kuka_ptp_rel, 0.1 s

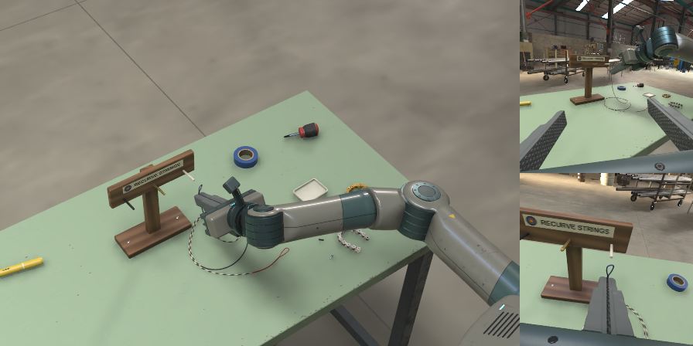R joints 86 8 -81 85 -153 82 76, 840 47 1016, 87 0 -49, -1 -100 -1, 1. L joints -22 58 28 136 -89 28 -7, 518 334 1012, 79 -61 -7, -58 -78 22, 128. Torso joints 610. Camera -238 720 2421, 55 -42 -72, -58 -81 3

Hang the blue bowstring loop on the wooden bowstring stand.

R: PTP_REL {A1 0.03, A2 -0.17, A3 0.04, A4 -0.91, A5 0.05, A6 -0.64, A7 -0.37}
R: GRIP(0.0)
